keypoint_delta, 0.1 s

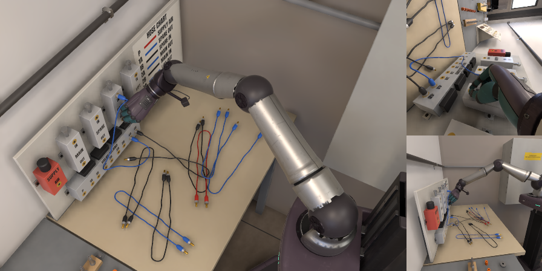R -261 1084 876, -68 70 24, -33 -1 -94, 0, tips 15 40 123, 17 52 126, 7 44 68, -10 41 60, -21 40 55. Base. Camera 1280, 0 80 59, 100 0 0

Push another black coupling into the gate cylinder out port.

R500500500500500500500500500t500504499i500496499m500500501r500500500l501500501
